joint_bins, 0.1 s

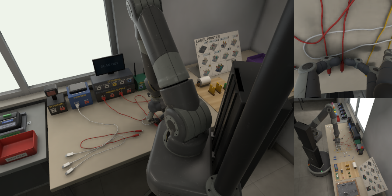R joints 45 39 -17 135 23 8 54, 205 -338 8, -10 -9 -99, -75 -65 14, 10, tips 0 -19 156, 30 121 161, 0 14 158, -30 121 160. Torso joints 796. Base. Camera 72 447 816, 20 -75 -63, -97 -24 -2

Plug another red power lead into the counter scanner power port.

129 128 129 128 128 127 128 16 128 124 130 128 135 121 128 135 132 128 134 123 128 128 128 128
